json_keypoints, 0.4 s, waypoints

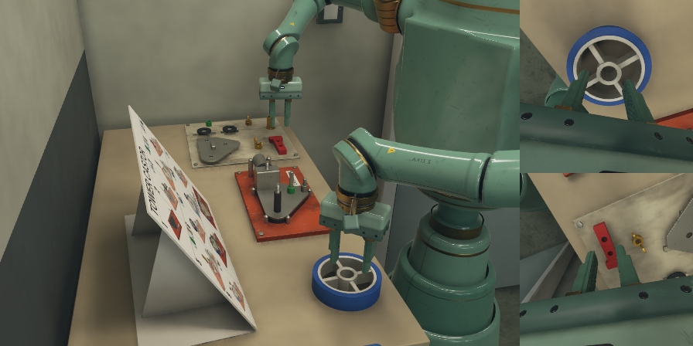R 270 -415 90, 0 0 -100, 90 -43 0, 27. L 448 133 56, 0 1 -100, 54 -84 -1, 49. Base. Camera 938 689 625, -42 -77 -47, -88 48 0
{"right": {"points": [269.8, -415.1, 209.9, 248.6, -405.2, 89.9, 291.0, -425.6, 90.0]}, "left": {"points": [448.6, 132.3, 175.9, 466.8, 104.2, 55.7, 429.6, 162.0, 56.2]}, "base": [0.0, 0.0, 0.000]}

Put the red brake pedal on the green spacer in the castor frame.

{"right": {"points": [261.3, -431.3, 168.6, 238.6, -424.7, 48.6, 283.6, -438.7, 48.6]}, "left": {"points": [448.9, 132.2, 175.6, 467.1, 104.2, 55.3, 429.9, 162.0, 55.9]}, "base": [0.0, -0.1, 0.000]}
